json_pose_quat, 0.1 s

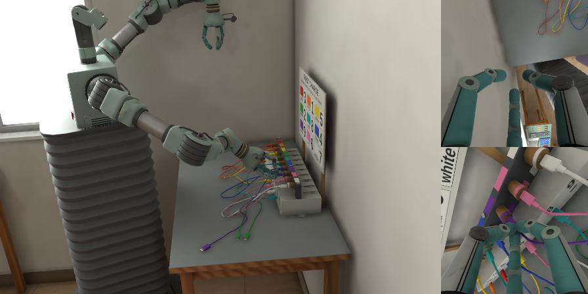R 611 -346 112, 72 -25 -65, -61 22 -76, 1, tips 0 -6 144, 9 6 145, -8 5 146. L 599 177 528, 0 0 -100, 0 -100 0, 30, tips 0 23 147, 20 -11 147, -20 -11 147. Camera -117 -1737 902, 32 86 -39, 93 -37 -7
{"right": {"position": [0.611, -0.346, 0.112], "rotation": [0.245, -0.524, 0.741, -0.340], "gripper": 0.001, "thumb": [0.000, -0.006, 0.144], "index": [0.009, 0.006, 0.145], "middle": [-0.008, 0.005, 0.146]}, "left": {"position": [0.599, 0.177, 0.528], "rotation": [0.000, -1.000, 0.000, 0.001], "gripper": 0.030, "thumb": [0.000, 0.023, 0.147], "index": [0.020, -0.011, 0.147], "middle": [-0.020, -0.011, 0.147]}}

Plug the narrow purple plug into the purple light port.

{"right": {"position": [0.612, -0.346, 0.112], "rotation": [0.247, -0.523, 0.740, -0.344], "gripper": 0.000, "thumb": [0.000, -0.006, 0.145], "index": [0.002, 0.001, 0.142], "middle": [-0.003, 0.001, 0.143]}, "left": {"position": [0.599, 0.177, 0.527], "gripper": 0.031, "index": [0.020, -0.012, 0.147], "middle": [-0.020, -0.012, 0.147]}}
